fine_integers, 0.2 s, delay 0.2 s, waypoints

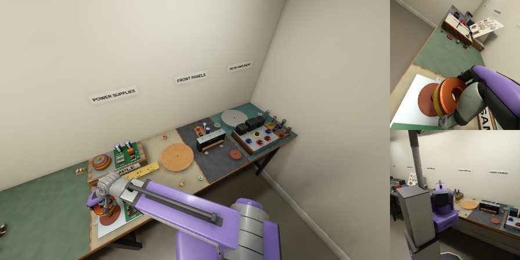R 291 568 112, 1 0 -100, 2 100 0, 86, tips 15 -1 123, 21 101 120, 4 98 123, -12 94 120, -28 94 102. Base. Camera 35 160 835, 69 -12 -72, -17 -99 0
29080,56789,11163,241,31332,-73,8591,1491,-141,12333,2146,10073,11989,448,9827,12292,-1245,9376,11976,-2844,9418,10227,0,0,0

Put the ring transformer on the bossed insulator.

27233,58209,5502,-33,31417,-68,7160,1788,5646,10834,2034,7245,12340,535,7800,12195,-1237,8843,12076,-2842,9417,10236,77,-6,1
